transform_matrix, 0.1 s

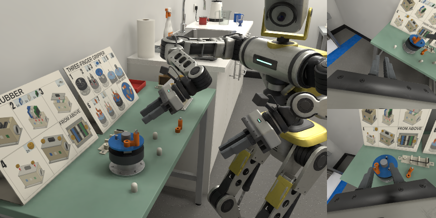R 556 -22 188, 79 -23 -57, -28 -96 0, 44. L 471 285 204, 75 -32 -58, -39 -92 0, 13. Base. Camera 908 828 603, -40 -83 -39, -90 43 1
right matrix: 0.548 -0.279 0.788 0.556 -0.160 -0.960 -0.229 -0.022 0.821 -0.001 -0.571 0.188; gripper: 0.044
left matrix: 0.531 -0.391 0.752 0.471 -0.223 -0.920 -0.321 0.285 0.817 0.003 -0.576 0.204; gripper: 0.013
base: 0.000 0.000 0.000

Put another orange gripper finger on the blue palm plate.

right matrix: 0.522 -0.402 0.752 0.542 -0.230 -0.916 -0.330 -0.065 0.821 -0.001 -0.571 0.171
left matrix: 0.531 -0.391 0.752 0.471 -0.223 -0.921 -0.321 0.285 0.817 0.002 -0.576 0.205
